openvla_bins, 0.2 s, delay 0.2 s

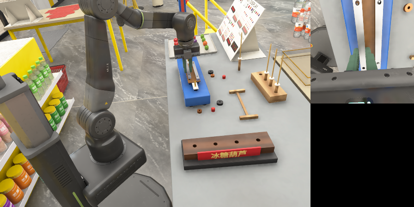R 153 -159 1100, 14 79 60, 99 -13 -7, 13. Base. Camera 664, -15 -79 -60

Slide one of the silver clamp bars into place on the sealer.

129 133 131 128 128 128 0 128 128 128
